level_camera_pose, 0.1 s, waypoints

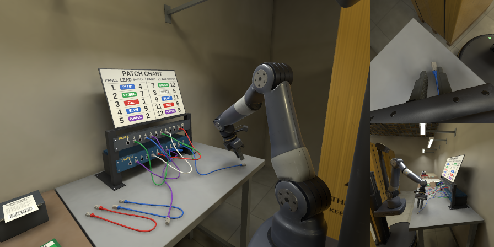R 273 393 905, 45 88 15, 30 1 -96, 21. Base. Camera 1298, -1 22 97, 100 3 0
R568598476545588515530501404021 B500500500

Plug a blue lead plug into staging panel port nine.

R568604475546586523522514403019
